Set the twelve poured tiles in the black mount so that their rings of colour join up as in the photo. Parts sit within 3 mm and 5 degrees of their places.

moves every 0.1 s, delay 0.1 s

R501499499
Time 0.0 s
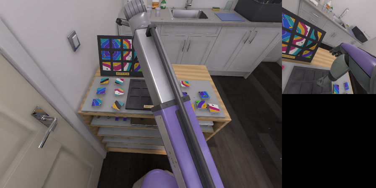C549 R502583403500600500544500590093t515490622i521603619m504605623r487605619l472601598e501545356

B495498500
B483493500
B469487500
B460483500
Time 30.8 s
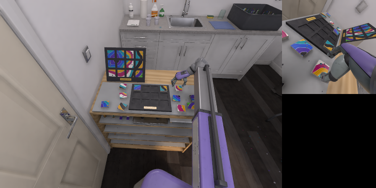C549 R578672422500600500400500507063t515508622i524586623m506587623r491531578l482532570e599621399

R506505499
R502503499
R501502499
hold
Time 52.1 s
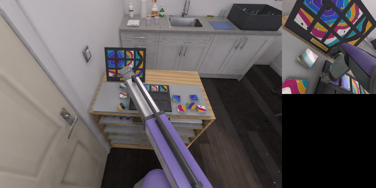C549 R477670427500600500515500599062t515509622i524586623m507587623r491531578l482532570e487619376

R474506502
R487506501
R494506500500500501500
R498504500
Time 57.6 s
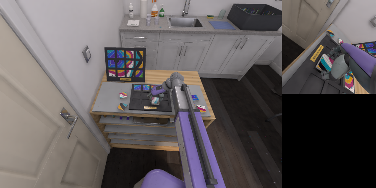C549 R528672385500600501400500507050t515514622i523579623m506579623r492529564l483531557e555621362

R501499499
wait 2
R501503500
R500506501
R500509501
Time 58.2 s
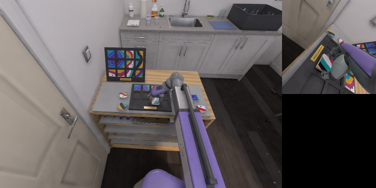C549 R528673385500600500400500506050t515514622i523579623m506579623r492529564l483531557e555622362

R500508500
R501506499
hold
R501501499
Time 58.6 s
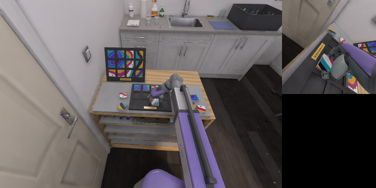C549 R528676386500600500400500506049t515514622i523579623m506579623r492529564l483531557e555625363

hold
hold
Rt500508499i500496500m500496500r500500499
Rt501500500i500499500m500499500r500500501l500500501
R501500499t500499500i500501500m500501500r499500500l499500500
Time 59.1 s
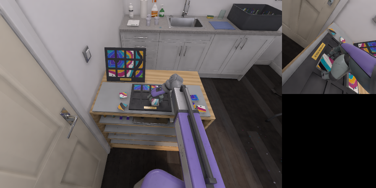C549 R528677386500600500400500506050t515514622i524579623m506580623r492529564l483531557e555625363

Rr500500499l500500499
Rt500498500r500500499l501500500
Ri500501500m500501500l501500500
Rt500494500i500505500m500505500r500500501l500500501
Rt500493500i500506500m500506500r500501507l500499505
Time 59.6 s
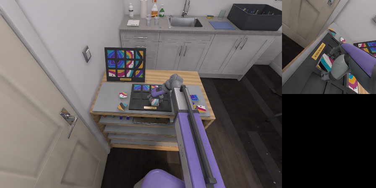C549 R528677386500600500400500506054t515512622i524582623m506582623r492529564l483531556e555625363

Ri500504500r499501506l500500509
Rt501495500m500502500l500501510
R501497499t501498500r499501507l500502509
R501492499t500502500r500501506l500501506
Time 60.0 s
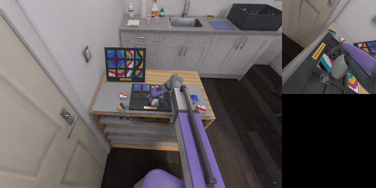C549 R528677386500600500400500506066t515505622i524586623m506587623r492530572l482531565e555625363

R501486499t500503500r500501503
R500482499t500503500r500501502l500501502
R504484499500503500500l500501502
R510488498500507500500
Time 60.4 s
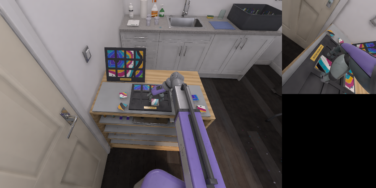C549 R528672386500600500400500506063t515508622i524586623m506587623r491531578l482532569e555622362

R525493496500516500500m500499500
R542496494500528500500
R555499492501537500500
R560499492501541500500
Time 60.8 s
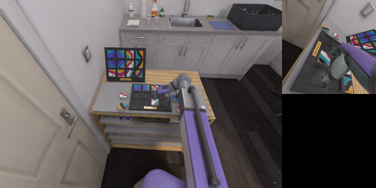C549 R539669384500600500406500533062t515509622i524586623m506586623r491532578l482532570e562619356

R561500492500542500500
R563499492500542500500
R562500492500542499500
R562499492500542499500
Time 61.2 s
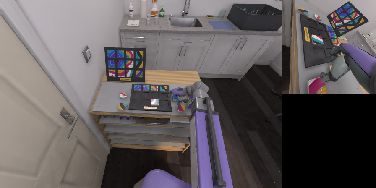C549 R566670381499600500443500582062t515509622i524586623m506586623r491532578l482532570e579619336

R559500492500541499500
R556501493501538499500
R547503494501532499500
R536505495500524499500
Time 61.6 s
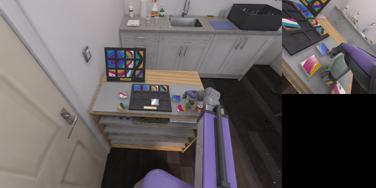C549 R585670379499600500485500599062t515509622i524586623m506586623r491532578l482532570e584619329

R524506496500516499500
R513507498500509498500
R505506499500504499500
R502505499
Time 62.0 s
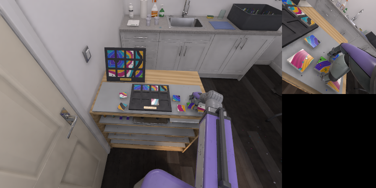C549 R593673378500600501505499600062t515509622i524586623m506586623r491532578l482532570e587621326

R501503499
hold
hold
hold
R500503500
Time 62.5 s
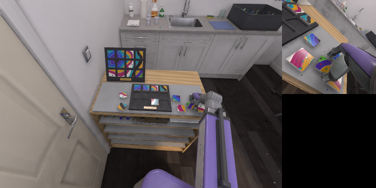C549 R594674378499600500506500600062t515509622i524586623m506586623r491532578l482532570e587623326

R500508501
R500511501
R501511500
R501509499
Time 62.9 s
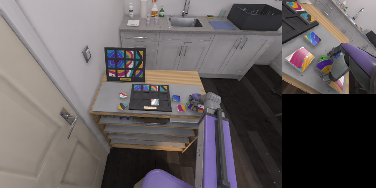C549 R593677378500600500505500600062t515509622i524586623m506586623r491532578l482532570e587625327

R501505499
hold
hold
R500499499
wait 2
Rt500503500i500496500m500496500
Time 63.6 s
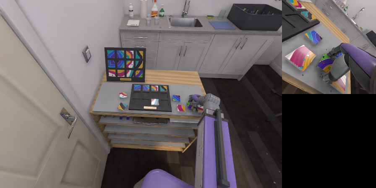C549 R593679378500600500505500600062t515509622i524586623m506586623r491532578l482532570e587627327

Rt500505500i500494500m500495500
Rm500495500
Ri500495500m500495500
Rt500501500i500495500m500495500
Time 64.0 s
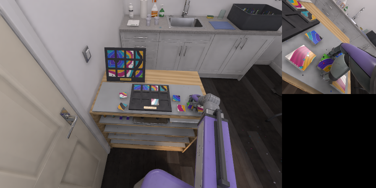C549 R593679378500600500505500600053t515513622i524581623m506581623r491532578l482532570e587627327

Rt500499500i500499500m500499500
Rt500506499i500498500m500498499r500499498l501500499
Rt501513498i500496500m500496499r500499496l501499496
Rt501515498i499493500m500493499l502499496
Rr500499496l502499496
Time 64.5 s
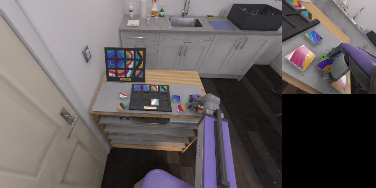C549 R593679378500600500505500600051t516514622i524580623m506580623r491531577l482532569e587627327

R500496499t500514498i499490499m500490498r500499496l502500496
R500490499r500499496l501499496
R501483499t500515497r500499496l501499496
R501479499t501516497m500492498r500499496l500499496
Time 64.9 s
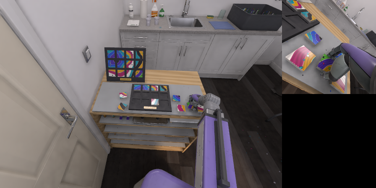C549 R593678378500600500505500600050t515514622i523579623m506579623r492530573l484531563e587626327

R500480501500498500500
R498485506500493500500t501515497r500499496l500500498
R494491515500484500500r500499496l500501498
R490496526500472500500
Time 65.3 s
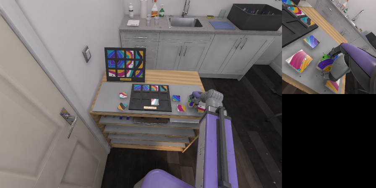C549 R593671379500600500502500600050t515514622i524579623m506579623r492529569l483530559e587620328

R487498535500463500500r500500496l500501499
R486499539500459500500
R485499540501458501500
R485499540501457501500
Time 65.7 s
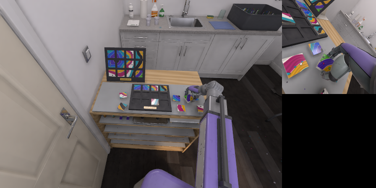C549 R588670393501600500453501588050t515514622i524579623m506579623r492528565l483531557e596619350

R485499540500457501500
R485499539500458500500
R485499538500460501500
R486500535500463501500
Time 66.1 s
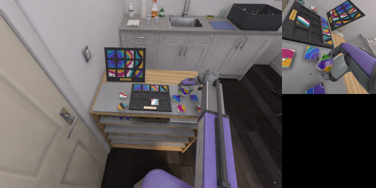C549 R583670407501600500416501555050t515514622i524579623m506579623r492528565l483531557e599619371

R489501529500469501500
R492502522500476500500
R494503514500484500500
R497503507500491500500
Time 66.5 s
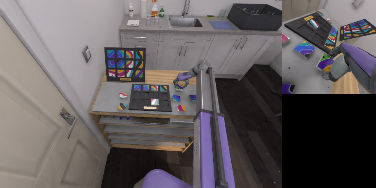C549 R578671419500600500401500514050t515514622i524579623m506579623r492528565l483531557e599620394

R499503502
hold
R500500499
hold
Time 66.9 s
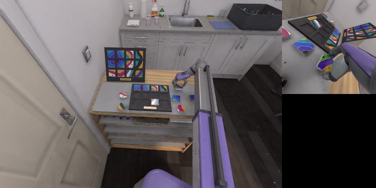C549 R577672421500600500400500506050t515514622i524579623m506579623r492528565l483531557e598621399

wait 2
R500505499
R500511500
R500514500
R501513499
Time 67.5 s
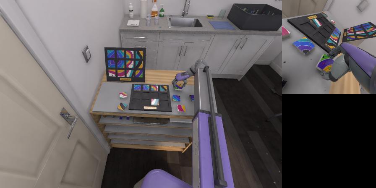C549 R577675421500600500400500507050t515514622i524579623m506579623r492528565l483531557e598623399

R501509499
R501505499
R500501499
hold
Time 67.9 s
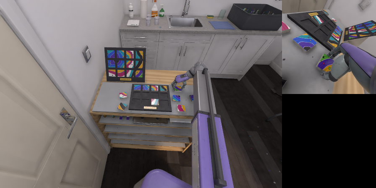C549 R577679422500600500400500507050t515514622i524579623m506579623r492528565l483531557e598627399

hold
Rt501508499i500496500m500496499
Rt499500500i500499500m500501500r500500501
Rt500499500i500501500r500499500
Rt500499500r500500499
Rt500499500i500501500m500501500r500500499
Rt500499500i500501500
Rt500495500i500505500m500505500r500500501
Ri500505500m500505500r500500503l499501504
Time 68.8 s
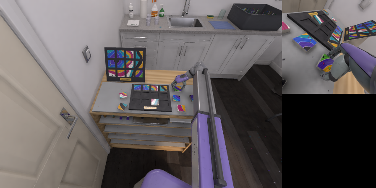C549 R577679422500600500400500507054t515511622i524581623m506581623r492528565l483531557e598627399

Rt500498500r499502509l499500506
Rl500500510
R501495498r499502508l500501507
R501489498r500502505l500501506
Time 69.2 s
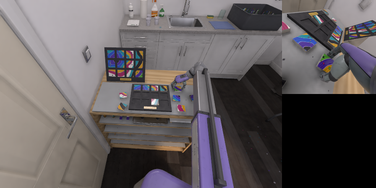C549 R577679421500600500400500507062t515508622i524586623m506586623r491530574l482531565e598627399

R501482499l500501502
R500478499l500500502
R500479499500502500500l500500503
R500484499500506500500
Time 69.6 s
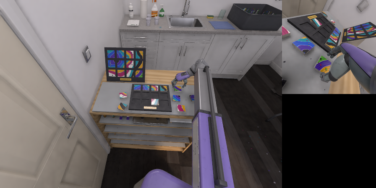C549 R577673421500600500400500507062t515509622i524586623m506586623r491531578l482532569e598623399

R501490499500515500500
R501495498501527500500
R501498497501535500500
R501499498501539501500
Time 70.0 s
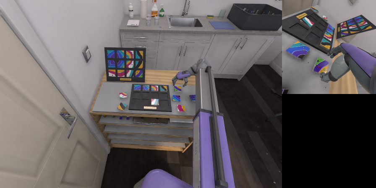C549 R577670421500600500405500531062t515509622i524586623m506586623r491531578l482532570e598619394

R501499499500541501500
R501499498500541500500
R500499498501541499500
R500499498501541499500
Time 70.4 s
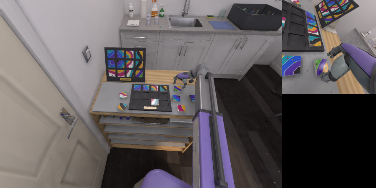C549 R577670421500600499435500576062t515509622i524586623m506586623r491531578l482532570e593619380

R500499498501541500500
R501499498501540500500
R500499499501540499500
R500499499501541499500
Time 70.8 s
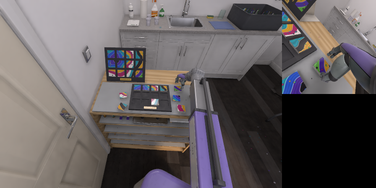C549 R577670421499600500483500599062t515509622i524586623m506586623r491531578l482532570e582619371

R500498499500541499500
R500498498500541499500
R501499499500541499500
R500499499500541499500
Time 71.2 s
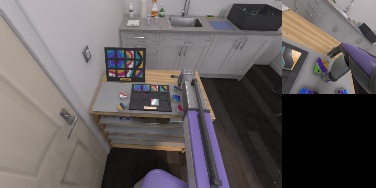C549 R577669421499600500537501593062t515509622i524586623m506586623r491531578l482532570e569619369

R501499499500541499500
R501499499500541499500
R501499499500541499500
R500499499499540499500
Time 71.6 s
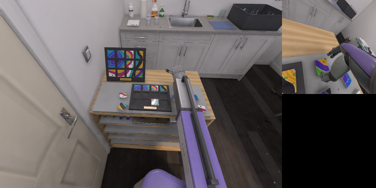C549 R577670421499600501580500560062t515509622i524586623m506586623r491531578l482532570e558619374

R500500499499539499500
R500501499499536499500
R501503499499531500500
R501504499499524500500
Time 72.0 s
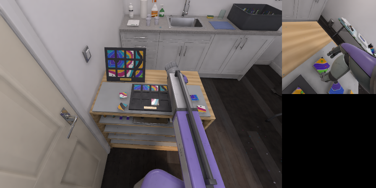C549 R577670421500600501599500514062t515509622i524586623m506586623r491531578l482532570e551619386

R501506499499516500500
R500506499500509499500
R500506499500504500500
R500504499
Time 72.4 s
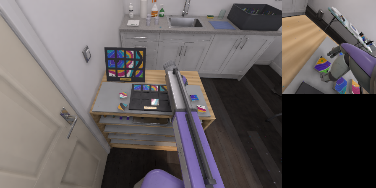C549 R577673421500600501600500494062t515509622i524586623m506586623r491531578l482532570e550621393

hold
hold
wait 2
R501504498
R501508498500501500500
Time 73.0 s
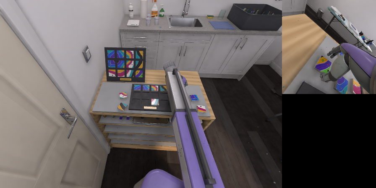C549 R577674421500600500600500494062t515509622i524586623m506586623r491531578l482532570e550622393

R501511499
R500511499
R500508499
R500504499
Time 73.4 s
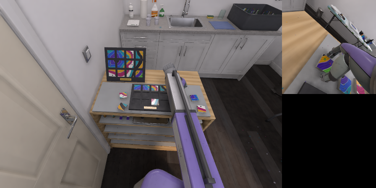C549 R578678421500600500600500493062t515509622i524586623m506586623r491531578l482532570e550626394

hold
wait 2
Rt500504500i500495500m500497500
Rt500506500i500494500m500495500
Ri500494500m500495500
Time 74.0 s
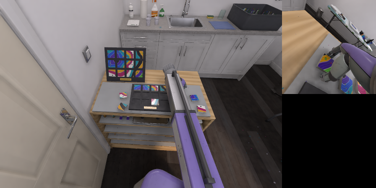C549 R577679421500600500600500493061t515509622i524585623m506586623r491531578l482532570e550627394

Ri500494500m500495500
Rt500497500i500499500m500495500
Rm500495500
Rt500505499i500498500m500499500l501500500
